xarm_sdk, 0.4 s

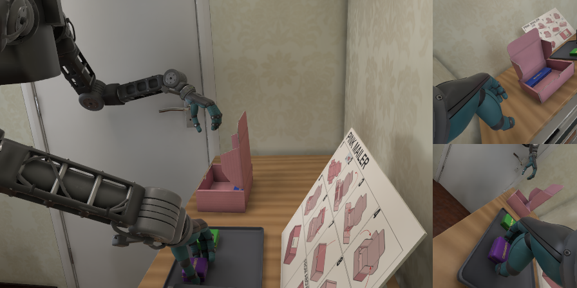R 370 -442 841, 23 0 -97, 36 93 9, 46, tips 13 13 124, 21 73 125, 4 74 125, -12 68 121. L 516 157 982, 5 -21 -98, -78 61 -18, 44, tips 15 -17 124, 21 -76 125, 4 -76 125, -12 -77 122. Base. Camera 305 -1058 1283, 19 94 -28, 97 -22 -7
right.set_servo_cartesian([369.6, -441.6, 841.3, 174.9, 12.2, 158.0])
right.set_gripper_position(406)
right.move_thumb(12.7, 13.1, 124.2)
right.move_index(21.2, 73.5, 124.9)
right.move_middle(3.7, 74.5, 125.3)
right.move_ring(-12.2, 68.3, 121.1)
left.set_servo_cartesian([516.2, 157.4, 981.8, -169.8, -7.6, -129.3])
left.set_gripper_position(389)
left.move_thumb(15.0, -17.5, 124.3)
left.move_index(21.1, -76.3, 125.4)
left.move_middle(4.1, -76.5, 125.3)
left.move_ring(-12.2, -76.5, 121.9)
base.move(0.0, 0.0, 0.0)

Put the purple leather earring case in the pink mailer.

right.set_servo_cartesian([367.3, -440.6, 869.4, 174.4, 12.1, 157.9])
right.set_gripper_position(276)
right.move_thumb(16.0, 25.8, 123.1)
right.move_index(21.0, 67.3, 124.0)
right.move_middle(3.7, 70.1, 124.4)
right.move_ring(-12.2, 68.3, 121.2)
left.set_servo_cartesian([516.2, 157.7, 981.7, -169.8, -7.6, -129.3])
left.set_gripper_position(390)
left.move_thumb(15.1, -17.2, 124.3)
left.move_index(21.1, -75.8, 125.3)
left.move_middle(4.1, -76.5, 125.2)
left.move_ring(-12.2, -76.1, 121.9)
base.move(0.1, 0.1, 0.0)
